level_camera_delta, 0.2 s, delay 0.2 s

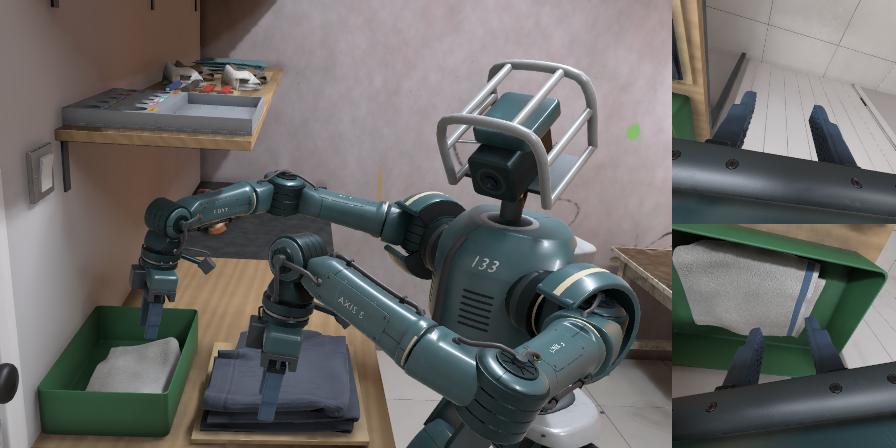R -308 557 1050, -17 98 -5, 44 3 -90, 42. L -62 507 763, -16 98 -8, 9 -6 -99, 55. Base. Camera 1516, 2 31 95, 100 -6 0

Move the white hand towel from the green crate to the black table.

R446540487497527509497 L500500500 B500500500
